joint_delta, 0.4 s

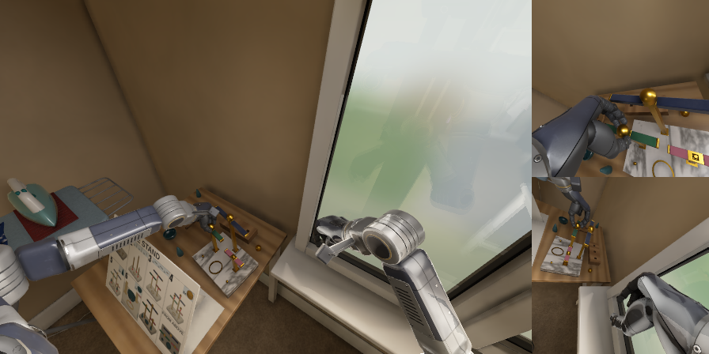R joints 42 34 -57 124 31 -100 13, 424 -120 1053, 0 0 -100, 91 42 0, 11, tips 15 29 124, 15 65 125, 6 43 74, -10 40 66, -22 39 60. L joints 57 74 -106 88 49 -42 53, 564 244 934, 0 -13 -99, -100 -2 0, 20, tips 16 -29 124, 24 -64 126, 7 -65 125, -10 -41 57, -22 -41 52. Torso joints 671. Base. Head 4 39. Camera 119 8 1543, 77 6 -63, 7 -100 0

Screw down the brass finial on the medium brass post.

R502497498500498502498500t500500500i500499500m500500499l501500499 L479433552525348343699507t500504500i500497500m500497500r500500500l501500500 T501
